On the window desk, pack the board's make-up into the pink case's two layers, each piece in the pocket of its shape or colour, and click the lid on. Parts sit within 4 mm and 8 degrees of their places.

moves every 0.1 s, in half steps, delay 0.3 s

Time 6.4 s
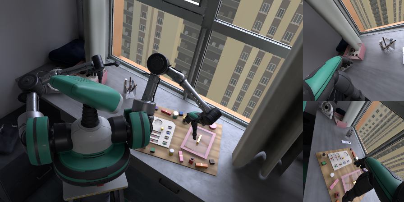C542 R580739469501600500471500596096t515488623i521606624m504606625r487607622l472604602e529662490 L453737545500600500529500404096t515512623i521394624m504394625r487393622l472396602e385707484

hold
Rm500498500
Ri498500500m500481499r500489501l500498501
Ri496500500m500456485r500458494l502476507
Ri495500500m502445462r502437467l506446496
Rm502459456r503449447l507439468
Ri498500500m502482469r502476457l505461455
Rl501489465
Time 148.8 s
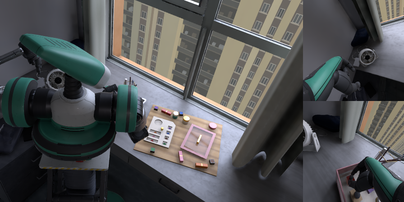C542 R455791567463593505515501599007t515531625i515561626m507545564r490542558l479541552e514752467 L372726544500600500521500402023t515479624i515427626m507456574r490460566l478461560e322690455

R504500504
R507502509498502500500
R507504509
R502506502
R500508500
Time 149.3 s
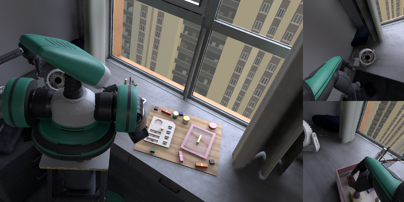C542 R456791568464593505516501599007t515531625i515561626m507545564r490542558l479541552e514752467 L372726544500600500521500402023t515479624i515427626m507456574r490460566l478461560e322690455

R500510498
R500512500
R500512500
R500508500
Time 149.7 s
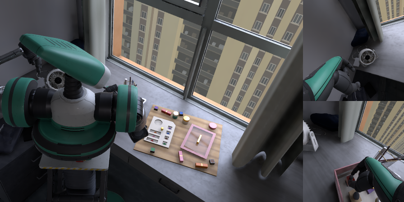C542 R456792568464593505516501599007t515531625i515561626m507545564r490542558l479541552e514752468 L372726544500600500521500402023t515479624i515427626m507456574r490460566l478461560e322690455

hold
hold
hold
R500508498500502502500
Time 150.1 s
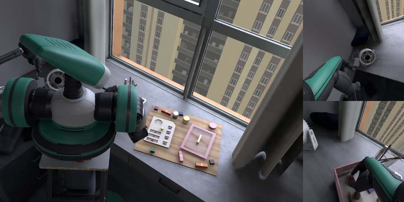C542 R456794568464593505516501599007t515531625i515561626m507545564r490542558l479541552e513752467 L372726544500600500521500402023t515479624i515427626m507456574r490460566l478461560e322690455

R500516498
R500518498500502500500
R500512500
hold
R500502500
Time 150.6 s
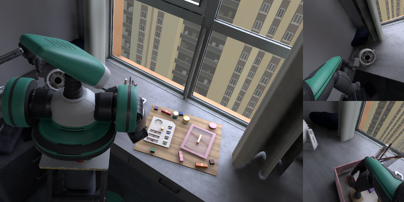C542 R456796568463593505517502598007t515531625i515561626m507545564r490542558l479541552e513752467 L372726544500600500521500402023t515479624i515427626m507456574r490460566l478461560e322690455

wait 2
Rt501507498i501494498m500500501l500500501
Rt501504499i501498499m500501503r500500503
Rt501500499i500502499m500499507r500499504l501499505
Rt500498500i499503500m499499508r500499507l500499503
Rt500498500i499503500l500499502
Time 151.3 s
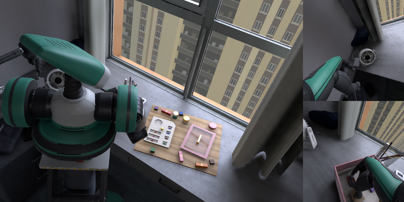C542 R456797568463593505518501598007t515531625i515561626m507545565r490542558l478541552e513752467 L372726544500600500521500402023t515479624i515427626m507456574r490460566l478461560e322690455

Rm500499503r500500504l500500502
Rm500500502r500500502
hold
Rl500500502
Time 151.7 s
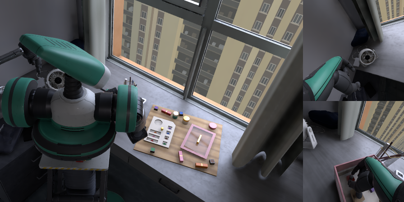C542 R456798568463593505518502598009t515530625i515564625m506544573r490540565l478540556e513752467 L372726544500600500521500402023t515479624i515427626m507456574r490460566l478461560e322690455

Ri500499500
R500488500
R500470500l501499501
R500452500
R500442500
R510444497500502500500
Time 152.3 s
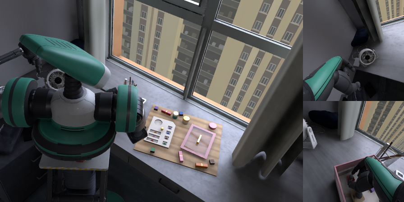C542 R456796568463593505518501598009t515529625i515564625m506544574r490540566l478540559e513752467 L372726544500600500521500402023t515479624i515427626m507456574r490460566l478461560e322690455

R531454494500504498500
R557468488500508496500
R579476484501512492500
R596482481501514490500e554496470
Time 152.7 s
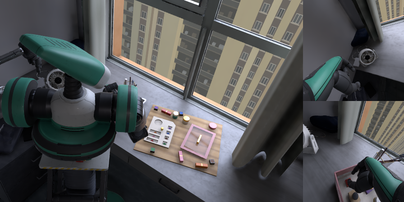C542 R457785567463593506519501598009t515529625i515564625m506544574r490540566l479539560e515752467 L372726544500600500521500402023t515479624i515427626m507456574r490460566l478461560e322690455

R606486480501516490500
R610490480501516490500
R610492480501518490500
R610494480501518490500
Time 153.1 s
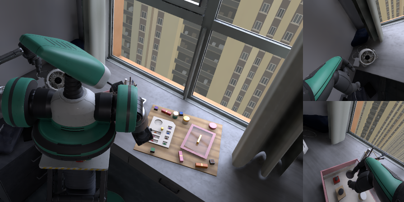C542 R474781565469595510527499596009t515529625i515564625m506544574r490540566l479539560e525751461 L372726544500600500521500402023t515479624i515427626m507456574r490460566l478461560e322690455

R608496480501516490500
R608498480501516490500
R610498480501516490500e547482466
R610498480501518490500e545480465
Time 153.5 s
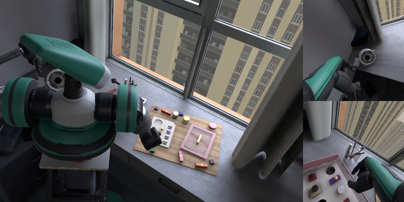C542 R497780561477596514539496592009t515529625i515564625m506544574r490540566l479539560e534749453 L372726544500600500521500402023t515479624i515427626m507456574r490460566l478461560e322690455

R610500480501518488500
R608502480499518488500
R608504480499516490500
R610506482499516490500
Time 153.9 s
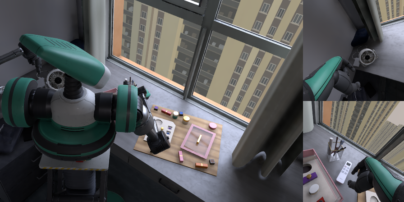C542 R519780557485597517549493587009t515529625i515564625m506544574r490540566l479539560e543746446 L372726544500600500521500402023t515479624i515427626m507456574r490460566l478461560e322690455

R610506482499516490500
R610506480499518490500e526480480
R610508480499518490500e523480484
R608510480497518490500e519482487
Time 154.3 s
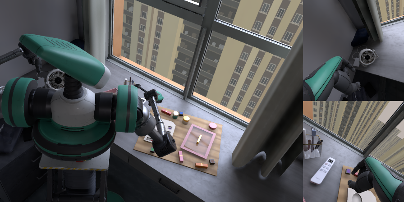C542 R542781554494598517558489581009t515529625i515564625m506544574r490540566l479539560e548742441 L372726544500600500521500402023t515479624i515427626m507456574r490460566l478461560e322690455

R608512482497516490500e515486491
R608514482497516488500e512488495
R608518482499518488500e512490499
R604522482499518490500
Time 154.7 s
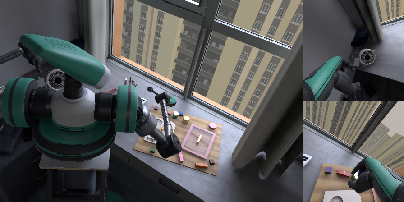C542 R564783550502599516566487574009t515529625i515564625m506544574r490540566l479539560e553739438 L372726544500600500521500402023t515479624i515427626m507456574r490460566l478461560e322690455

R594528483497516492500
R575528488496512494500
R551530492498508494500
R526524496
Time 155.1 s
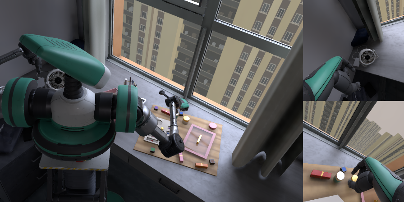C542 R585787546511598514573483566009t515529625i515564625m506544574r490540566l479539560e555737438 L372726544500600500521500402023t515479624i515427626m507456574r490460566l478461560e322690455

R508514499
hold
hold
hold
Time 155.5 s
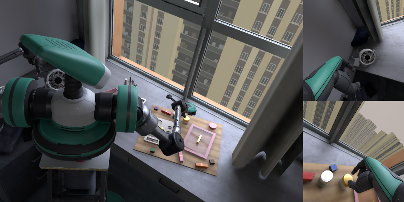C542 R595793545514598512576482563009t515529625i515564625m506544574r490540566l479539560e554737440 L372726544500600500521500402023t515479624i515427626m507456574r490460566l478461560e322690455

Rt500495500i500505500
Rt500489500i500511500
Rt500485500i500516500
Rt500487500i500513500
hold
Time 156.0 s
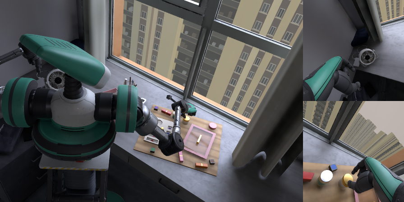C542 R595793545515598512576481563016t515525625i515569626m506544574r490540566l479539560e554737440 L372726544500600500521500402023t515479624i515427626m507456574r490460566l478461560e322690455

hold
hold
hold
hold
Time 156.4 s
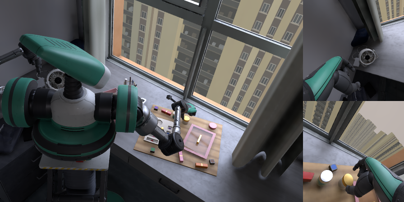C542 R595793545514598512576481563035t515512625i515581626m506544574r490540566l479539560e554737440 L372726544500600500521500402023t515479624i515427626m507456574r490460566l478461560e322690455

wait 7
R502508498
R504524498
R504536498
R502540500
R500532500
hold
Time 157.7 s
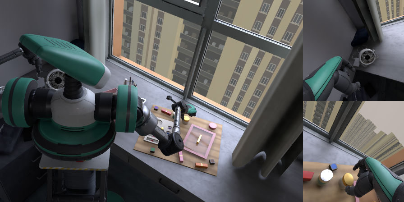C542 R595796544514598512576481563036t515512625i515581626m506544574r490540566l479539560e553738441 L372726544500600500521500402023t515479624i515427626m507456574r490460566l478461560e322690455

hold
R500500500
hold
Rt500504500i500497500
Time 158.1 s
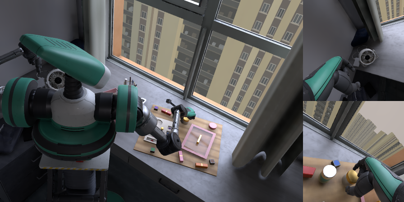C542 R595801545514598512576481563036t515512625i515581626m506544574r490540566l479539560e552740442 L372726544500600500521500402023t515479624i515427626m507456574r490460566l478461560e322690455

Rt500506500i500495500
hold
Rt500504500i500495500
Rt500504500i500495500
